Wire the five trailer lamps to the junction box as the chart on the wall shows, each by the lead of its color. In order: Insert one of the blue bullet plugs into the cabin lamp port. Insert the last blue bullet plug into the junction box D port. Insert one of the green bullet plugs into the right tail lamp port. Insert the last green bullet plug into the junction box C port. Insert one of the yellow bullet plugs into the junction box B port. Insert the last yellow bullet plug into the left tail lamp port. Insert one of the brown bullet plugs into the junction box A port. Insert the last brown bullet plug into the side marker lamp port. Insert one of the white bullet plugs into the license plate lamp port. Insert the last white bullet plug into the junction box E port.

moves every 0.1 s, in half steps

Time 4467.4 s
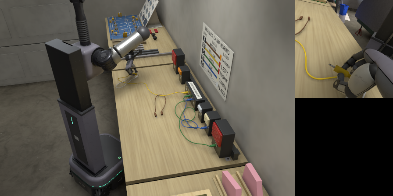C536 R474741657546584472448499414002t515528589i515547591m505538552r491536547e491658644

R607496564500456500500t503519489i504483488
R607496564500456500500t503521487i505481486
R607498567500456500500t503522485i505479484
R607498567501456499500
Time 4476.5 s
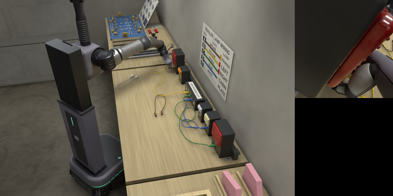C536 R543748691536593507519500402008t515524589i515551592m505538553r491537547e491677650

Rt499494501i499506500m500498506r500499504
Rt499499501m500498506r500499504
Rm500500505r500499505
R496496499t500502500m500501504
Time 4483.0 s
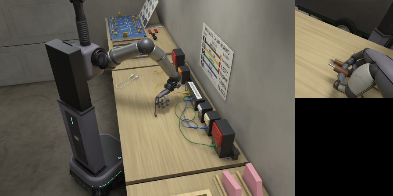C536 R519744569510584447402500481000t514529589i516547590m506537560r491534553e496651584

R525470569500430500500t504522486i505480485r500500498
R528484572500426500500t504522486m500500497r500500498
R528488572500424500500r500500498
R530490573501424499500i505479485m500500497r500500498
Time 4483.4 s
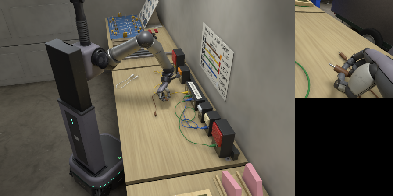C536 R525741581532584457420500440000t514529589i516547590m506537557r491534551e495645593

R530490573501424499500
R530492573500424500500t504522485m500500498r500501498
R528496572501424501500i505479484m500500498
R528498572501426501500
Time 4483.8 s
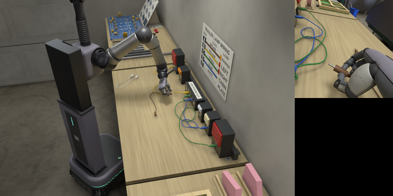C536 R531740595548584476456500410000t514529590i516547591m506537554r491534548e494642600

R531498572501426501500m500501498r500501499
R535502573500426500500
R544508570500428500500
R556522560500442500500
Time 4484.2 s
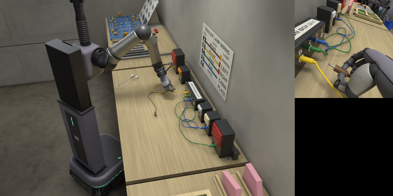C536 R538742608553585499499500400001t514529590i516547591m506538552r491535548e493640606

R566530547500460500500
R559530529500478500500
R543522516
R521512507501496499500
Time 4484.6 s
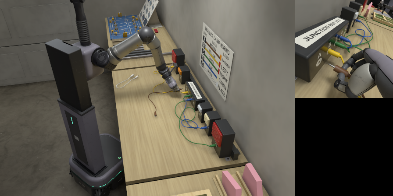C536 R547746613552585506512500401001t514529590i516547591m506538552r491535548e496645609

Rt504523484i505477482r500501499
hold
hold
hold
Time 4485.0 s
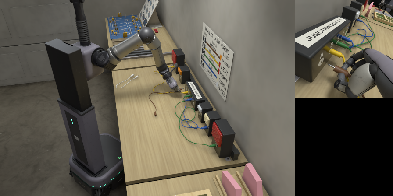C536 R549747613553585507513500401001t514529590i516547591m506538552r491536547e497646609

hold
R499498499
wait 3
R501498501500502503500
R503498503500502508500
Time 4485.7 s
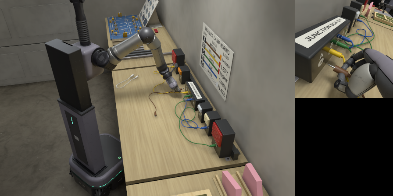C536 R549747613553585507513500401001t514529590i516547591m506538552r491536547e497646609

R506498503499504516500
R509498503498506520500
R510498504496506518500
R511498503497504514500
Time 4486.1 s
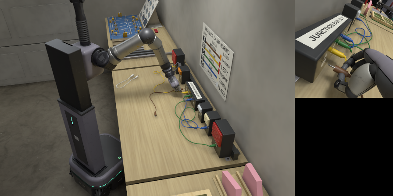C536 R550747614544590504509500400001t514529590i516547591m506538552r491536547e498647608

R511498503
R513498501
R511498503
R511498503500500500500
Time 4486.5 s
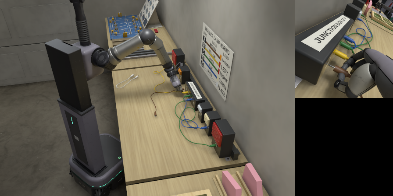C536 R552747614541591503509500400001t514529590i516547591m506538552r491536547e498648607

R509498503
R506498503
R503498503
hold
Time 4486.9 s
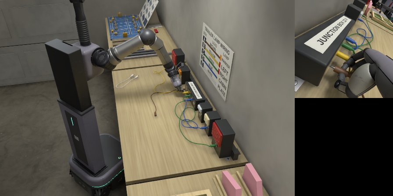C536 R553747614541591503508500400000t513529590i516547591m506538552r491536547e499649607

hold
R507498504
R511498505
R516498510
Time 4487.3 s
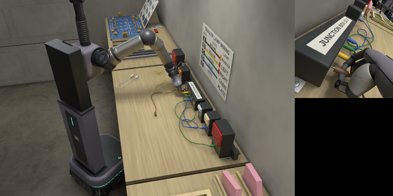C536 R554747614541591503508500400000t513529590i516547591m506538552r491536547e499649607

R517500511
R519498512
R521498512
R520500514
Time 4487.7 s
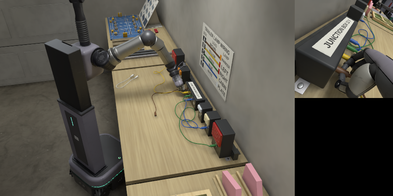C536 R556747615540591503508500400000t513530589i516547591m506538552r491536547e499650608

R517498514
R517498514
R516498512
R509498508
R501498504
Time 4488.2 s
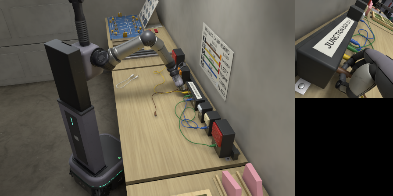C536 R556747615541591503508500400000t512530589i516547591m506538552r491536547e500651608

R496498501
R493498499
R493498499
hold
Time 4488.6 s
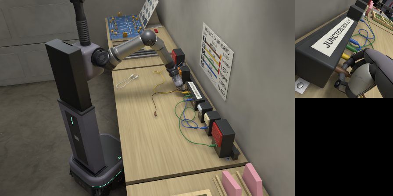C536 R556747615541591504508500400000t513530590i516547591m506538552r491536547e499650608

R500498503
R504498504
hold
hold
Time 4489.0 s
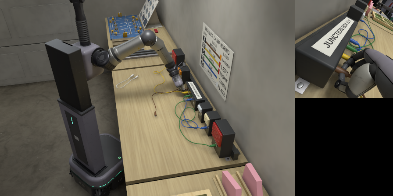C536 R556747615541591503508500400000t513530590i516547591m506538552r491536547e499650608

hold
R499500501
hold
hold
hold
R499498501
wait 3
Rt503518489i504482488
Rt501506497i501494497
Rt500499500i500501500
Rt500498500i500502500
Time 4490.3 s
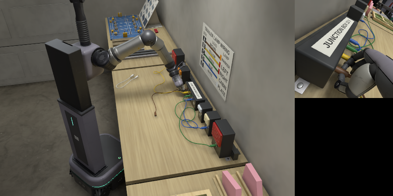C536 R556747615541591504508500400002t513528590i516548592m506538552r491536547e499650608

Rt500497500i500502500
Rt501496500i500504500
Rt501493500i499508499m500499504r500499504
Rt501496500m500499505r500497505
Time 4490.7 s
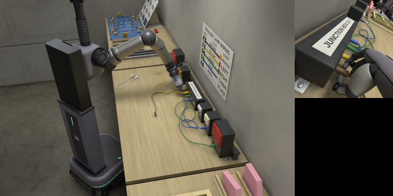C536 R556747615541591504509500400009t513524590i515553592m506538553r491536548e499650608

Rm500500505r500498506
Rm500500505r500499505
R497498497i499503501m500500505
R491488497500500497500r500500502
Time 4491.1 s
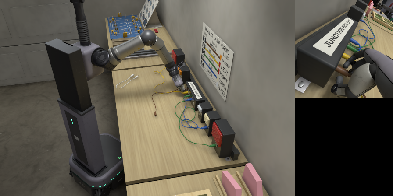C536 R556747615541591503509500400012t514522590i515556591m506537560r491534554e499650608

R481476493501502493500
R459458485501510484500i499503501
R437450473501522482500i500500501
R421462455498544484500t500500501i500499500
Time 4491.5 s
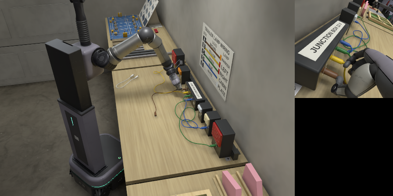C536 R550741613547588502503500400014t514522590i514559592m506537562r491534555e496644606

R417480439498562490500i500498500
R418496429499574496500
R419502428499578499500
R419504428499578499500
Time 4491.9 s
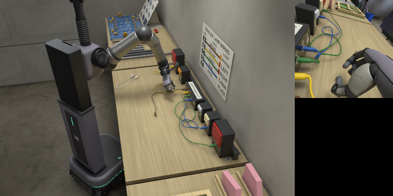C536 R536739600548586482464500407013t514522591i514557592m506537562r491534555e494641603

R419504428499578499500
R419504428497578497500
R422502428496578499500
R421502426497578500500
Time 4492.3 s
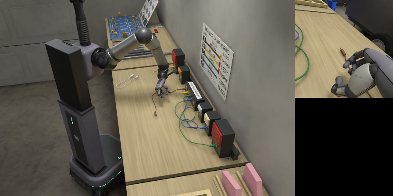C536 R522740587535585460425500434013t514522591i514557592m506537562r491534555e493642597

R422504428497576500500e492498468
R427514432497572500500e497502480
R437522442496562499500e503510483
R457528461497542500500e508518483
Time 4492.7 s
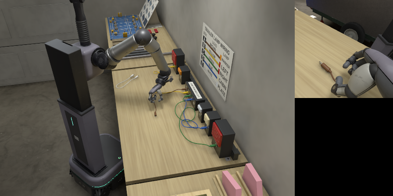C536 R508742574515584448404500473013t514522591i514557592m506537562r491534555e493642592

R476528479500524500500
R489520492500510500500
hold
hold
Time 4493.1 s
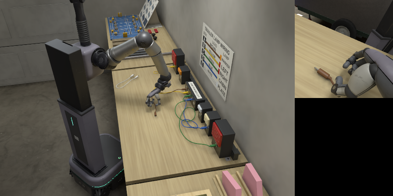C536 R505746571509584446401500483013t514522591i514557592m506537562r491534555e494645590

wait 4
R500498503
hold
hold
hold
R500504494500502500500
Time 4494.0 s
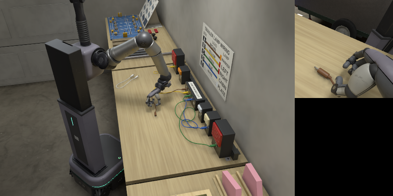C536 R505746571509584446401500483013t514522591i514557592m506537562r491534555e494645590

R503510483500506500500
R508520469500512500500
R512530459500516500500
R509534462500516500500
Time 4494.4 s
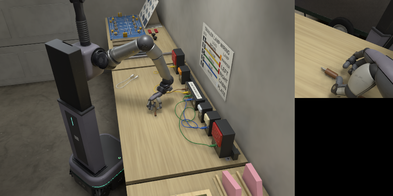C536 R507750566505584446400500490013t514522591i514557592m506537562r491534555e496648587

R505534472
R503526483499504499500
R500518492
R499510496
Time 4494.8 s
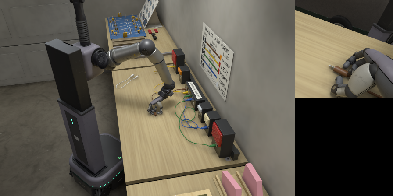C536 R507755562503584445400500494013t514522591i514557592m506537562r491534555e498654585

hold
hold
Rm499499501
hold
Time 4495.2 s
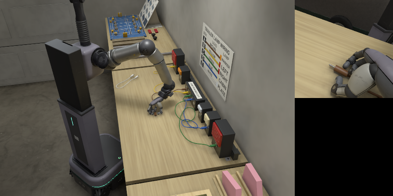C536 R507755562504584445400500493012t514522591i514557592m505536561r491534555e498654585

Rt501504500i501495500
R499500499t501505500m500500501
Ri501495500
R499500499i500494500
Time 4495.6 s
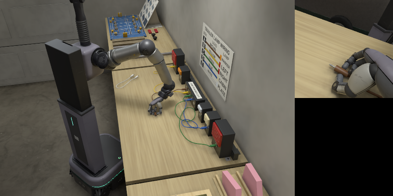C536 R507755562504584445400500493005t515526591i515552592m505536561r491534555e498654585

R500498500i500495500
R499494501t500502500
R500480503t499499499i500499499
R497460503t501508495i502490494m500501499r500500499
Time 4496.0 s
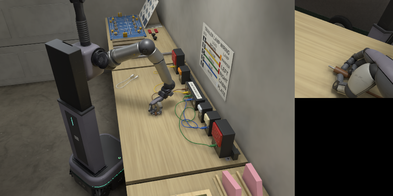C536 R507754562504584445400500493004t514526591i515549592m505536562r491534555e497653585

R502444518500492500500t502516490i504483488m500500497r500500497
R508438544500478500500t502517491
R517448575501460499500t502517491i503484490m500500497
R523464600501446499500t501513494i502488494m500500497r500500498
